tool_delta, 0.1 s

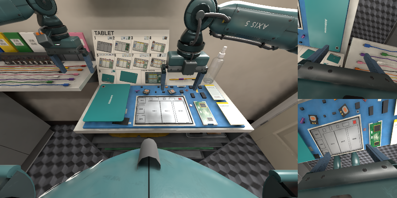R 112 233 291, 0 100 0, 100 0 0, 110. L -304 217 385, 0 100 0, -100 0 0, 110. Base. Head 0 46. Camera 389, 0 72 70, 100 0 0

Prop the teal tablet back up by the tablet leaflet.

R500501500500500500500 L500499499500500500500 B509508506
